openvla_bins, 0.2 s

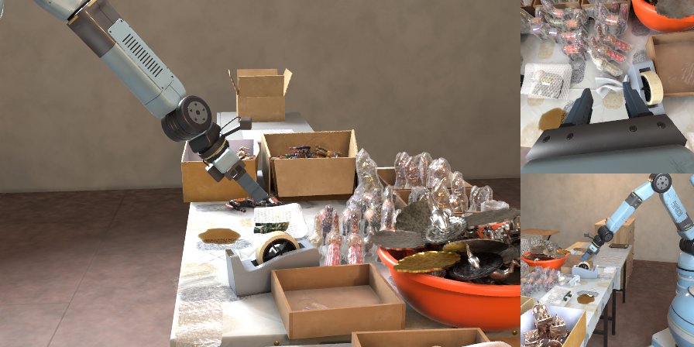R -11 39 1410, 65 69 34, 25 23 -94, 55. Camera 1306, -1 -97 -25

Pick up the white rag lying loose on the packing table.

139 146 153 126 128 136 141
